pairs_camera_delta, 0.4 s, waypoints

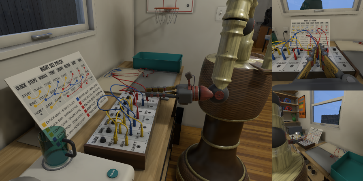R 61 12 808, -97 0 25, 23 -44 87, 6. Base. Camera 1318, 0 -91 -42

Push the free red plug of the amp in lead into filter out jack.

position x=+9 y=+9 z=+3 rotation rx=-0.2 ry=+0.1 rz=-0.1 grip=-6 | base forward=+0 left=+0 turn_left=+0.0
